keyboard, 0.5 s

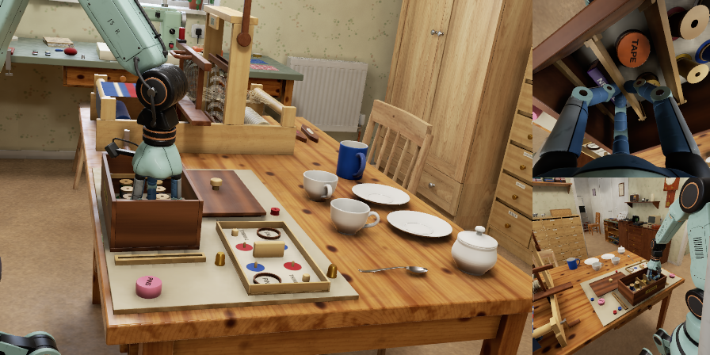R -163 462 1095, -1 100 7, 66 -5 75, 2, tips 0 -8 145, 11 6 146, -6 2 144. Base. Camera 524, 4 31 95, 99 -12 0

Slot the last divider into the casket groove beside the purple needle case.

> f2 x1 thumb 0 -9 4 index 13 9 8 middle -10 0 4
